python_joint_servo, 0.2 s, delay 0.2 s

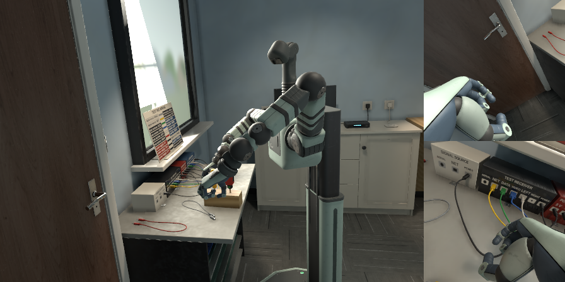R joints 91 95 56 119 22 22 -38, 402 -376 60, 13 46 -88, 83 -54 -16, 9, tips 14 24 90, 15 55 92, 5 36 62, -8 34 55. L joints 169 34 -23 107 -7 -26 -39, 477 381 306, -3 -17 -99, -99 16 0, 13, tips 14 -21 91, 14 -58 92, 6 -37 62, -8 -34 56. Torso joints 734. Base. Camera 590 1300 739, -13 -96 -25, -98 16 -8
right.servo_j([1.594, 1.650, 0.985, 2.072, 0.391, 0.381, -0.669])
right.gripper.move(0.009)
right.move_thumb(0.014, 0.024, 0.090)
right.move_index(0.015, 0.055, 0.092)
right.move_middle(0.005, 0.036, 0.062)
right.move_ring(-0.008, 0.034, 0.055)
left.servo_j([2.948, 0.594, -0.395, 1.873, -0.122, -0.446, -0.677])
left.gripper.move(0.013)
left.move_thumb(0.014, -0.021, 0.091)
left.move_index(0.014, -0.058, 0.092)
left.move_middle(0.006, -0.037, 0.062)
left.move_ring(-0.008, -0.034, 0.056)
torso.move(0.734)
base.move(0.000, 0.000, 0.000)

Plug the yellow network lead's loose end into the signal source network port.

right.servo_j([1.475, 1.720, 0.784, 2.090, -0.063, 0.200, -1.146])
right.move_index(0.014, 0.054, 0.092)
right.move_middle(0.005, 0.037, 0.062)
left.servo_j([2.944, 0.594, -0.393, 1.870, -0.122, -0.445, -0.676])
left.gripper.move(0.014)
left.move_middle(0.006, -0.036, 0.062)
left.move_ring(-0.009, -0.034, 0.056)
